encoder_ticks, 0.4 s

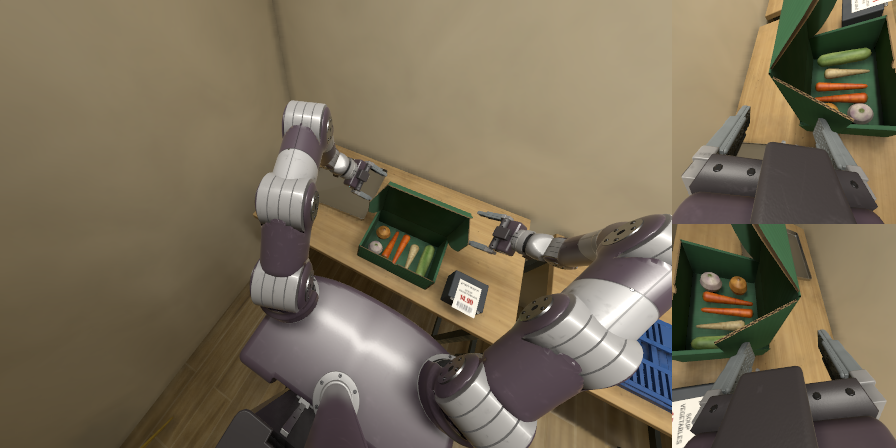R joints 20 54 1 97 -104 -54 -6, 549 -184 242, 36 70 -61, 86 0 51, 92. L joints 19 43 22 87 -103 -54 -5, 547 175 245, 37 -70 -61, -86 -1 -52, 92. Torso joints 847. Base. Camera 2 34 887, 44 26 -86, 50 -87 0
2281,2664,2062,3155,864,1431,1981,92,2269,2536,2297,3033,871,1436,1994,92,847,0,0,2048

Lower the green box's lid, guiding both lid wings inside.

2228,2621,2111,3229,990,1462,1856,71,2214,2488,2357,3091,988,1462,1883,72,847,0,0,2048
